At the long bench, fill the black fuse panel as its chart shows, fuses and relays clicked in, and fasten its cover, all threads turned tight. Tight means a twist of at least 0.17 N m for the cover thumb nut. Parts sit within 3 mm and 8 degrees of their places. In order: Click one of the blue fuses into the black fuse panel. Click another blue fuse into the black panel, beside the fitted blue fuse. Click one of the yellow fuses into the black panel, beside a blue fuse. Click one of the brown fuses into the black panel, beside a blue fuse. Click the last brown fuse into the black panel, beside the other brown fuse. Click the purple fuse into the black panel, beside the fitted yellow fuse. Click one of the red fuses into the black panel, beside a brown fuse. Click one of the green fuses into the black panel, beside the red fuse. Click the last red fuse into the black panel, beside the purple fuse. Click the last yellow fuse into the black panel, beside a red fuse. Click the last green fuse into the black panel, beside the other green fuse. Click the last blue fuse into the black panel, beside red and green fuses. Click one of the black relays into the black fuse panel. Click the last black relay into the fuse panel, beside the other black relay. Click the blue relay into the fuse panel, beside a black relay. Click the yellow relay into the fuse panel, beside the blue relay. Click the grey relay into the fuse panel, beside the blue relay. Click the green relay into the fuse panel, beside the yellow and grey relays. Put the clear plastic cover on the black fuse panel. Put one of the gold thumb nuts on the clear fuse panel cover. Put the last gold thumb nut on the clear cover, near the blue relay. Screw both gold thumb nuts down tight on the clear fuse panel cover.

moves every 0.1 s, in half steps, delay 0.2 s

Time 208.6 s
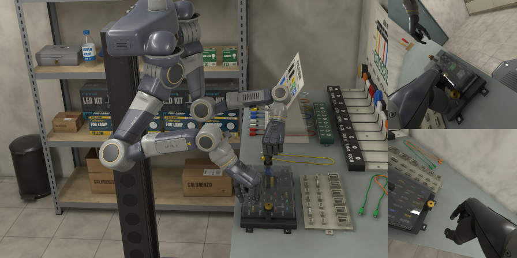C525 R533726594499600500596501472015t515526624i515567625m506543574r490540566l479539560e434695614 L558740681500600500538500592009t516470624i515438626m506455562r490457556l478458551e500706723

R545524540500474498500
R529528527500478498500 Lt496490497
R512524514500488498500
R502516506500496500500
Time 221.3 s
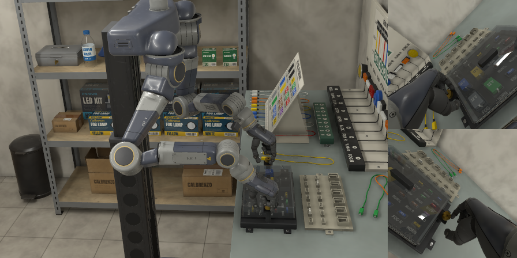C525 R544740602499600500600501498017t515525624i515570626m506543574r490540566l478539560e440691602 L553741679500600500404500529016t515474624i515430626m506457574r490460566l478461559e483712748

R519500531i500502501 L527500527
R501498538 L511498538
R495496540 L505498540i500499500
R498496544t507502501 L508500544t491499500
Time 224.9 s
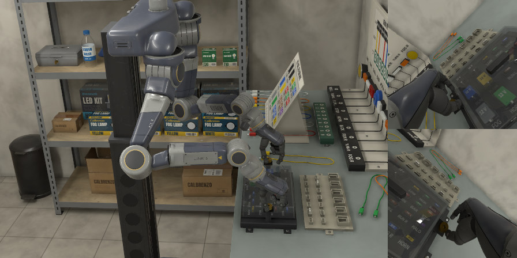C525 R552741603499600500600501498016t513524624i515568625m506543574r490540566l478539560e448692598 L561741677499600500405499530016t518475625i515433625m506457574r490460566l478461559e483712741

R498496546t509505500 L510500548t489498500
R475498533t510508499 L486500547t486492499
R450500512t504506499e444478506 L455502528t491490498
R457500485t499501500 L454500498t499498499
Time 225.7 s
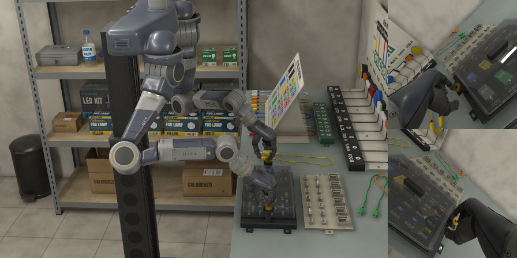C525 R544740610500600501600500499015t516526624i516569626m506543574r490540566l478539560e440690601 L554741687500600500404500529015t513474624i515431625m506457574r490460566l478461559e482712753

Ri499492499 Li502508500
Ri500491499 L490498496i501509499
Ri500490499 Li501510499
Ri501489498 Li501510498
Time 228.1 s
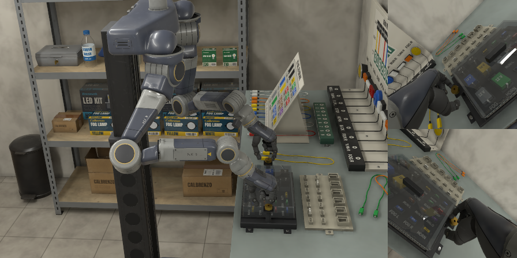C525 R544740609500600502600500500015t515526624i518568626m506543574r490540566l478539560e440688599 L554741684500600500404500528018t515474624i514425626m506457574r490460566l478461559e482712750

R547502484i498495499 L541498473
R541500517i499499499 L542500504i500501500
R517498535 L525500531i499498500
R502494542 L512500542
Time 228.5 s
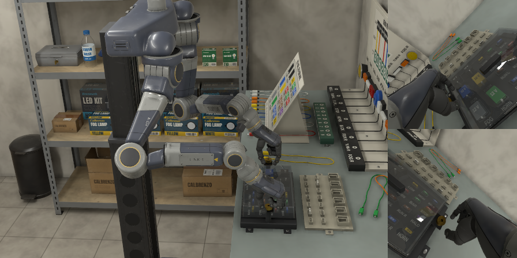C525 R549740600500600501600500499016t515525624i515569626m506543574r490540566l478539560e446688595 L557740675500600500405500530014t515475624i516434625m506457574r490460566l478461559e484712742

R497496540 L507498540
R498498542t507502500 L510500544t491501500
R496496546t511503501i500500501e500508510 L508500548t486502500
R477496537t513504501e476496507 L484504545t483504501
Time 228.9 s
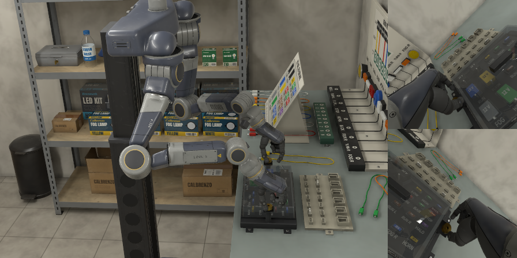C525 R551741606500600500600500498018t505523623i515568625m506543574r490540566l478539560e448691597 L561740680500600499405500530013t528472624i515432625m506457574r490460566l478461559e484712743

R459494516t514508500e454484506 L461504537t479505501
R464496493t503503500e462480497 L463502521t477507501
R483498481t499500500 L478500487t490501499
R497502468t496499500 L489500470t501499500
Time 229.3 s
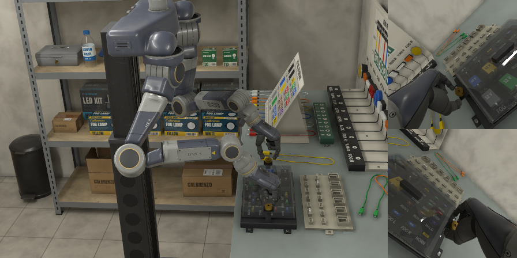C525 R546740611500600500600500498015t518526624i515568626m506543574r490540566l478539560e443691599 L557741687500600499404500529016t515476625i515432625m506457574r490460566l478461559e482712750

R501504466 L491500468t504498500
R497502462i499500499 L489498466
R497500472i500497499 L491498472t503499500i501504500
R514498488i500497499 L509498482
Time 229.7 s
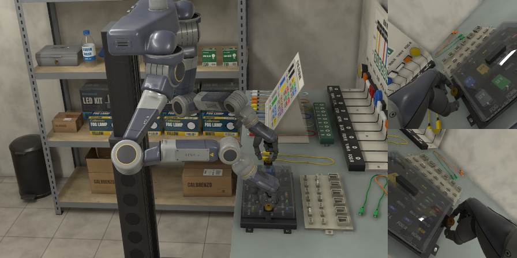C525 R546740605500600500600500499017t515526624i515571626m506543574r490540566l478539560e442688598 L555741682500600500404500529018t513475624i514428626m506457574r490460566l478461559e482712749

R532498501i500499500 L530498491i500501500
R529498515 L528500507
R513498524 L517500519
R501498526 L507498526
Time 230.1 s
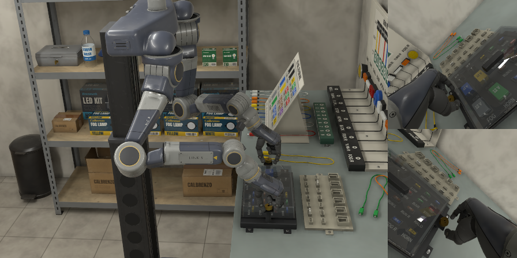C525 R548740602500600501600500498015t515526624i515568625m506543574r490540566l478539560e445688595 L557740678500600500404500530015t515475624i515432625m506457574r490460566l478461559e484712743

R497498530500500498500 L505498530t496498500
R497498534t505502500 L507500534t493498500
R497496534t507503500 L507500536t492495499
R483498523t506505499 L491500530t492493499
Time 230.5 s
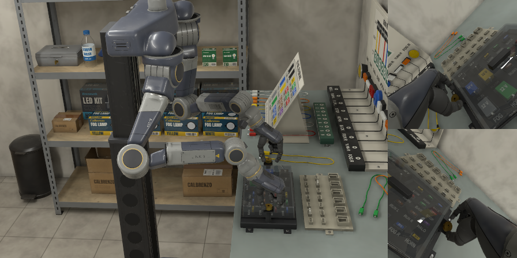C525 R550740607500600500600500498019t511522625i515568625m506543574r490540566l478539560e447690597 L559740681500600500405500530020t520479625i515432625m506457574r490460566l478461559e483712745

R466500507t502503500 L469500515t497496499
R470500489t499500500 L468500497t501500500
R483498481e490484486 L479498483t503501500
R495498476 L489498476
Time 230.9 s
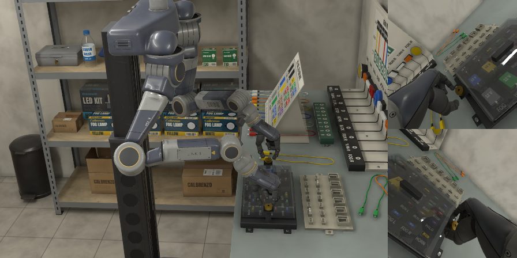C525 R546740610500600500600500498015t517526624i515568625m506543574r490540566l478539560e443690599 L557741687500600500404500529014t512473624i515432625m506457574r490460566l478461559e482712751

R499500470 L491500474
R497500464 L489500474
R497500472 L489498474i501504499
R513498484i500496499 L509498480i501504499
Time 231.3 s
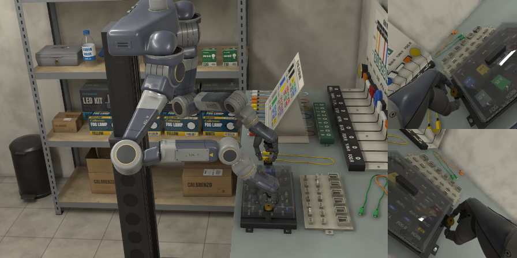C525 R546740606500600500600500499017t515525624i515572626m506543574r490540566l478539560e441687597 L555741682500600500404500529017t515474624i514429626m506457574r490460566l478461559e483712749

R532498499 L530498489i500502500e503498460
R529500515i500499500 L530500505i500500501
R513498524i500501500 L517500519
R501496526 L509500528
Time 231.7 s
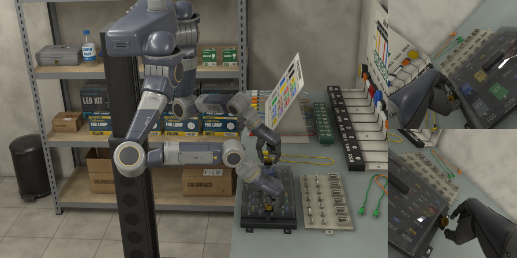C525 R549740602500600501600500498015t515525624i515567625m506543574r490540566l478539560e445687595 L558740678500600500404500530015t515474624i515432625m506457574r490460566l478461559e483712743

R497496530 L505500532t496499500
R499498534t505502500 L507500534t493498500
R501498530t505504500 L509500534t490497500
R492500508 L496502512t491494499
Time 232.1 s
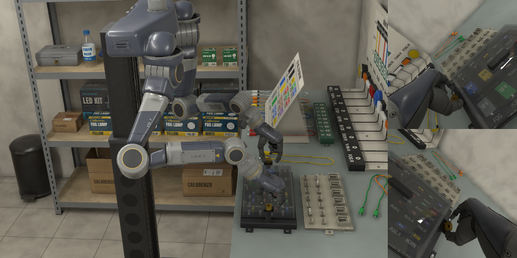C525 R550740607500600500600500498019t512522625i515568625m506543574r490540566l478539560e446689596 L559740681500600500405500530019t521479625i515432626m506457574r490460566l478461559e483712744

R483502481t502504499 L480502487t495495499
R483500477t500501500 L477500483t501499499
Rt499500500 Lt503500500
Rt498499500
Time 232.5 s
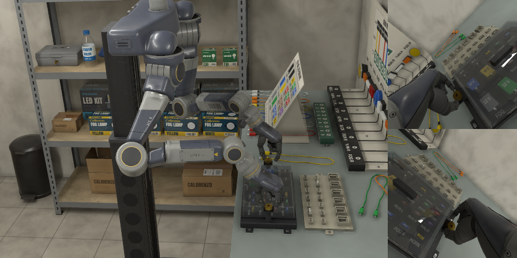C525 R548741607500600500600500498015t517526624i515568625m506543574r490540566l478539560e445689597 L558741683500600500404500530015t511474624i515432626m506457574r490460566l478461559e483712747

Lt502501500
hold
hold
hold
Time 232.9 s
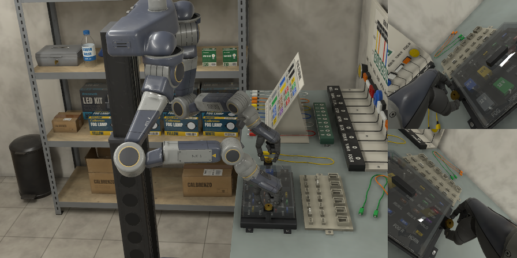C525 R548740606500600500600500498016t515525624i515568625m506543574r490540566l478539560e444689597 L557741682500600500404500530015t515474624i515432626m506457574r490460566l478461559e483712747

R498498504 L500500502
hold
hold
hold
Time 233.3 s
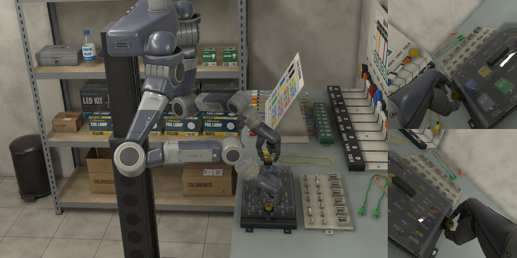C525 R548740606500600500600500498016t515525624i515568625m506543574r490540566l478539560e444689597 L558741682500600500404500530016t515475624i515432626m506457574r490460566l478461559e483712747

R500500502t500505500i500496500 L498498502t500496500i500507499
hold
R498500502 Lt500499500
Rt500499500i500496500 Lt500501500i500505500
Rt500499500i500496500 Lt501488497i501511497m500500499r500499499l501500499
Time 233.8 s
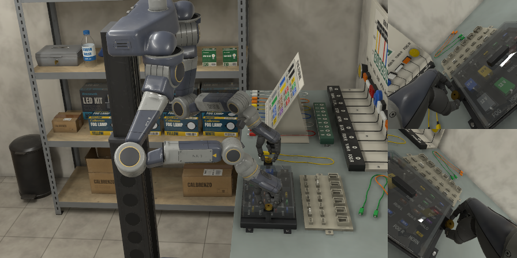C525 R548741606500600500600500498012t515528624i515566625m506543574r490540566l478539560e444689597 L558741682500600500404500530012t515474624i515436625m506457574r490460566l478461559e483712747

R500498502500502500500i500496500 Lt503475492i504522491m500500497r500500497l501500497
Rt501513497i501490497m500500499r500500499l500500499 Lt504466487i506530485
R496500502500506500500t503526492i504479492m500500497r500500497l501500497 L498498502500508498500m500500497r500500497
R496500502500534500500t504535485i506471485 L496498500500536500500t504467487i506529486m500500497r500500497l501499498
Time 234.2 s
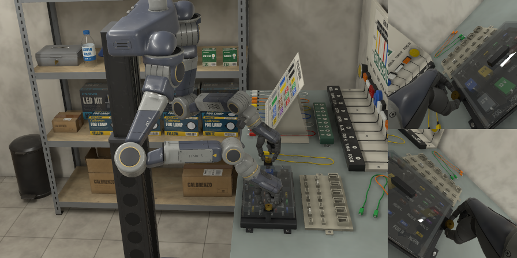C525 R548741606500600500600500498012t515527625i515563626m506543574r490540566l478539560e444689597 L558741682500600500404500529009t515472624i516440625m506457573r490460564l479461558e483712747

R498500502500566500500t504533486m500500497r500500497e509566588 L496498498500568500500m500500497r500500497l501499498
R498500502498584500500t506533486i505469485m500500497r500500497l501500497 L496498496500584500500i506530485m500500497r500500497l500499498
R498498498498582500500t511533486i505470486m500500497e535562597 L494498496498582500500
R496496496498552500500t515533486i505471486m500500497r500500497 L494498494498552500500t501470487m500500497r500500497l500500498
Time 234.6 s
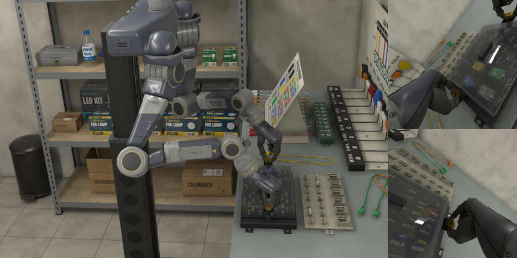C525 R548741607500600501594500466007t508531623i516561624m506543571r491540563l479539557e444697607 L558741683500600501419499559007t516469624i516440625m506457569r490460561l479460555e482712748

Rm500500497r499500497l500500498 L492498492498520500500
R492498488
Ri504474487m500500497r500501497l500501498 Lt496471488m500500497r500499498l500499498
R492500496500500500500t500523489m500500497l500501498 L496498498500500500500
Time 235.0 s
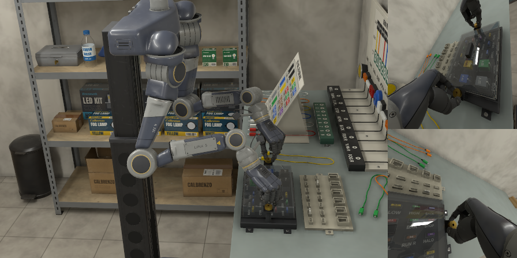C525 R549741608501600500579500439005t511532624i517558624m507544568r491540560l479539554e449705620 L559741683500600500440500580006t520469624i516440625m507456566r490460558l479460553e483712746

Rt497513494i504477488r500501498
R490500496m500501498r499501499l500501499 Lt496471487m500499499r499498499l500499499
Ri504475487r499501499 Lt506484493i505525487
Rt497514493i505475487m500501499l500501499
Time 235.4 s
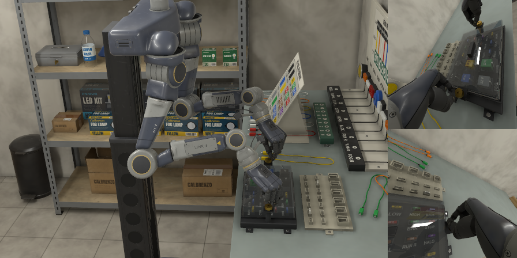C525 R550741608502600501579499439000t522550618i517554623m507544564r490541557l479540552e449705620 L560741683501600500440501580000t513450617i517447623m507457563r491459557l478459551e483712746

Rr500501499l500501499 Li505525487r500499500
Rt497514492r500501499 Lt506488494i506526486
Lt506488493
Rt497512492i505476487r500501500 Lt506490493i506524487
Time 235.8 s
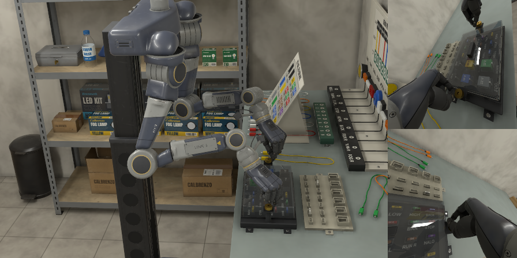C525 R550740608502600501579499439000t523550618i516554624m507545563r490542556l478542551e449705620 L560741683501600500440501580000t512449617i517447624m507456563r490458556l478458551e483712745

Rt495501498i502488495m500500502r500499502l501499502 Lt505501499i504512495m500500502r500501502l501501502
Rt494483503i499506501m500499504r500498506l501498505 Lt504519504i501493502m500501505r500501504l501502505
Rt493473505i497516503m500499510l501498508 Lt503528506i499482504m500501510r500502506l501503506
Rt494474505i497518504r500499507 Li496482503l500502507
Rt494478504i498516503 Lt502520504i496486501m499500506
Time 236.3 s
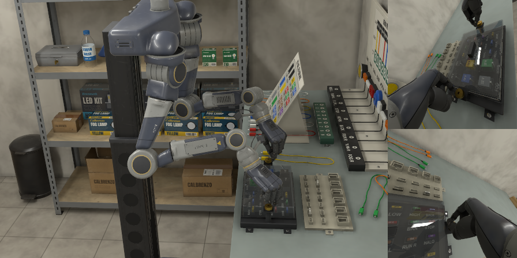C525 R550741608502600501579499439000t522549618i516554624m507545564r490542557l478541552e449705620 L561741683502600500439501580000t512450617i519446624m507456564r490458557l479459551e483712745

Rt498492502i499507501m499500502r500500504l500500502 Lt502507502i499497499r500500502
Rt499500501i500501500m499500501 Lt501501501i499501499r500500502
Ri500498499 Lt500497500i500503499r500500502
Rt500504500m500500501 Lt500497500r500500502
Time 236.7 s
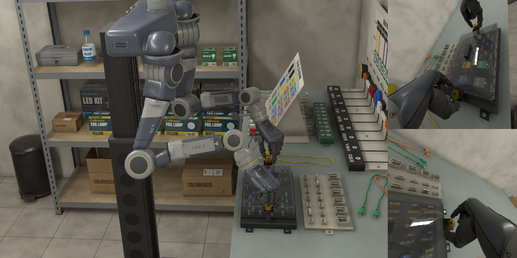C525 R548741607501600501579499439024t515520623i514574627m507544573r490540565l479539559e449705620 L558741682501600500440500580022t514479623i515427627m506457574r490459563l478461559e483712745

Ri500499500 Lr500500502
Lt500499501i499500500
R496498500498490502500 L496498500500492500500
R496500496498458502500 L494500498500460500500
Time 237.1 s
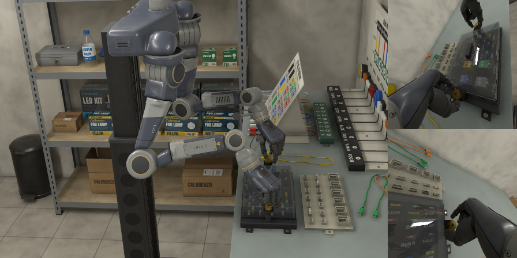C525 R549741608501600501579500439019t515524624i514572627m506544574r490540566l479539560e449705620 L559741683500600500440500580018t515476623i516430626m506457574r490460565l478461559e483712745

R494500492500428502500e467446411 L494500496500430500500
R494498494500416500500e472424385 L496498496500416500500t500499500
R498496498500424498500 L498498498498424500500
R500496500500458498500 L500498500498456498500
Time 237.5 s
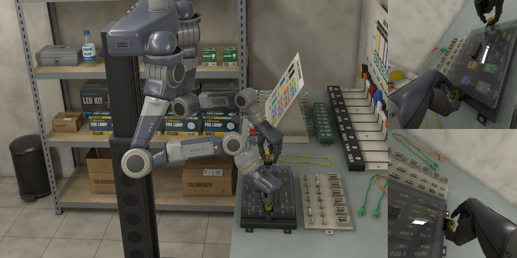C525 R548741607499600500590500457019t515524624i514572627m506543574r490540566l479539560e446699611 L558741683500600501426500567018t515476624i515430626m506457574r490460566l478461559e482712748

hold
hold
hold
Lt500499500
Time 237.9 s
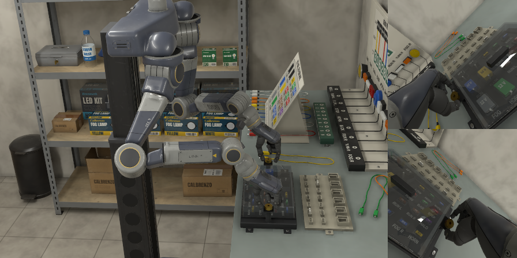C525 R548741606500600500600500498019t515524624i514572627m506543574r490540566l479539560e444689597 L558741682501600500404501529017t515475624i515430626m506457574r490460566l478461559e483712747

hold
L496500500
R498498502500498500500 L496500500
R498498502t500501501
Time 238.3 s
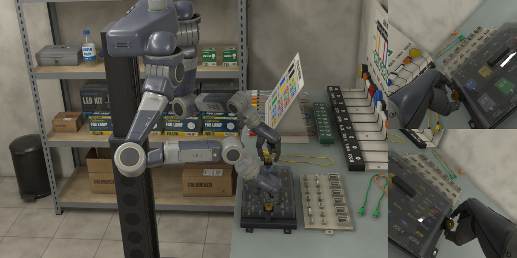C525 R548741606500600500600500498019t515524624i514572627m506543574r490540566l479539560e444689597 L558741682500600500404500530017t515475624i515430626m506457574r490460566l478461559e483712747

hold
Rt500501500
hold
Rt500504500i501490500 Lt500497500i500506500
